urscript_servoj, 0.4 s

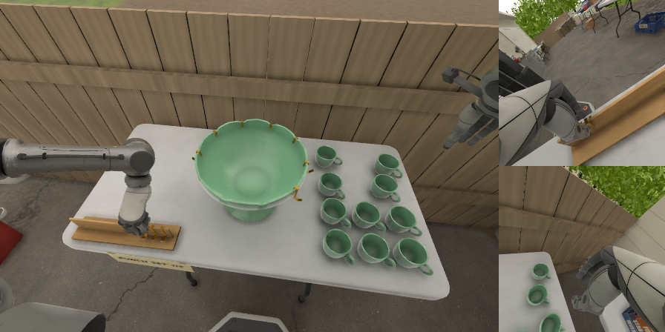R joints 66 86 -59 108 -119 88 -90, 584 -433 347, 2 1 -100, 63 -78 0, 34, tips 14 25 134, 25 76 136, 6 76 136, -11 77 131. L joints 49 70 -78 117 100 -88 -126, 388 365 84, -1 0 -100, 100 0 -1, 6, tips 16 -34 134, 17 -66 136, 7 -47 80, -11 -44 71. Torso joints 773. Base. Head 7 50. Camera 131 9 727, 63 8 -77, 12 -99 0
servoj([1.1489, 1.4969, -1.0231, 1.8869, -2.0759, 1.5440, -1.5766]) # right
rq_move(170) # right
set_thumb([0.014, 0.025, 0.134]) # right
set_index([0.025, 0.076, 0.136]) # right
set_middle([0.006, 0.076, 0.136]) # right
set_ring([-0.011, 0.077, 0.131]) # right
servoj([0.8621, 1.2292, -1.3583, 2.0471, 1.7404, -1.5318, -2.2009]) # left
rq_move(239) # left
set_thumb([0.016, -0.034, 0.134]) # left
set_index([0.017, -0.066, 0.136]) # left
set_middle([0.007, -0.047, 0.080]) # left
set_ring([-0.011, -0.044, 0.071]) # left
set_torso([0.773])
set_base([0.000, 0.000, 0.0000])
set_head([0.1187, 0.8783])

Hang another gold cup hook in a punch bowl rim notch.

set_thumb([0.015, 0.025, 0.134]) # right
set_index([0.025, 0.076, 0.135]) # right
servoj([0.8533, 1.2200, -1.3625, 2.0365, 1.7269, -1.5247, -2.2043]) # left
rq_move(255) # left
set_thumb([0.017, -0.039, 0.134]) # left
set_index([0.018, -0.057, 0.136]) # left
set_middle([0.006, -0.047, 0.080]) # left
set_base([0.000, 0.000, 0.0001])
